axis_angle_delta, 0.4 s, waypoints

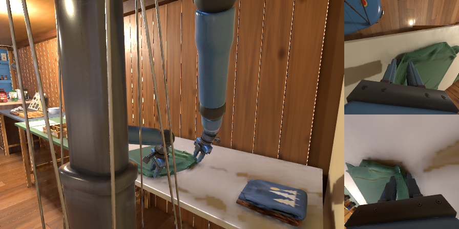R 590 -33 38, 23 40 -89, -44 -77 -46, 30. L 337 109 38, 23 40 -89, 44 77 46, 30. Base. Camera -435 -329 482, 90 40 -17, 41 -91 0

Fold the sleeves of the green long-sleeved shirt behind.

right position: -1.0 -1.8 1.7; rotation: -0.72 0.56 -0.41 3.7
left position: -0.5 -1.0 1.7; rotation: -0.73 0.56 -0.40 3.6; gripper: 3.3
base: 0.0 0.0 0.0
